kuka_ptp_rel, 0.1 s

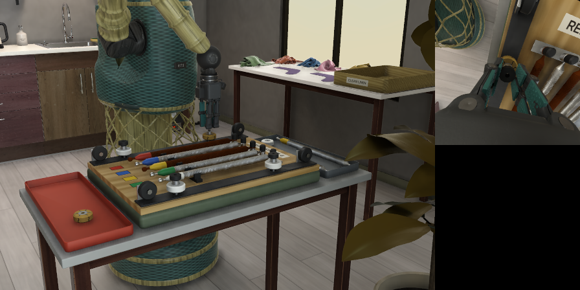R joints 136 23 29 128 -69 -39 -12, 562 -125 135, 0 -1 -100, 99 -10 0, 28. Torso joints 582. Base. Camera 1875 -1136 556, -75 60 -29, 62 78 -1

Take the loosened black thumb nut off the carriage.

PTP_REL {A1 0.01, A2 -0.20, A3 0.78, A4 -0.74, A5 1.19, A6 -0.76, A7 -0.69}
GRIP(0.2)
